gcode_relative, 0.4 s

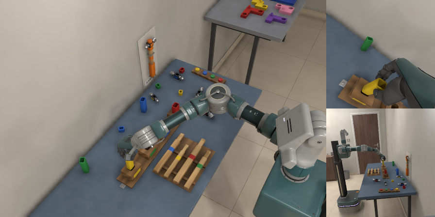R 676 74 151, 0 3 -100, 100 2 0, 19, tips 15 30 124, 23 64 126, 6 64 126, -10 43 56, -22 42 51. Base. Camera 90 587 1304, 40 -54 -74, -83 -55 -4

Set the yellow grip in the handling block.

G91 G1 X-0.6 Y-0.6 Z-4.9 A-0.4 B-0.1 C-0.6 S4.6
